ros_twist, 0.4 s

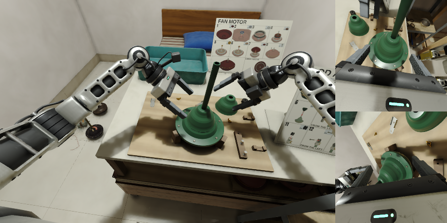R 527 -154 153, 11 64 -77, -13 -75 -64, 110. L 463 -3 173, -11 -76 -64, -99 15 0, 110. Base. Head 8 49. Camera 117 11 513, 65 10 -75, 15 -99 0

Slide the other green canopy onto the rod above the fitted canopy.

right_twist: {linear: {x: 0.065, y: -0.045, z: -0.052}, angular: {x: -0.61, y: -0.33, z: 0.04}}
right_gripper: {position: 0.110}
left_twist: {linear: {x: 0.000, y: 0.000, z: 0.000}, angular: {x: 0.00, y: 0.00, z: 0.00}}
left_gripper: {position: 0.110}
cmd_vel: {linear: {x: 0.000, y: 0.000}, angular: {z: 0.000}}
head: {pan: 0.00, tilt: 0.00}
